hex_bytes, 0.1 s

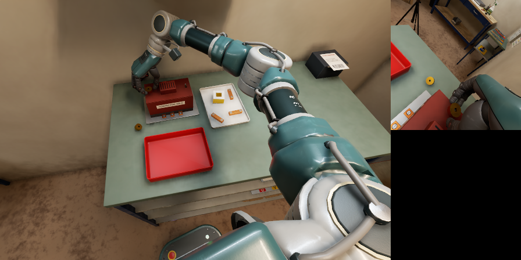R -170 484 489, 0 100 -1, -90 0 -44, 25, tips 13 27 124, 23 66 125, 6 68 125, -10 43 56, -22 42 51. Base. Head -24 57. Camera 605, 0 84 54, 100 0 0

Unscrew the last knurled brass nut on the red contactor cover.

7FD8048047FA803A2FA178077E180080081E8018018287FF8037EA81F7F67FA81D800800800800800
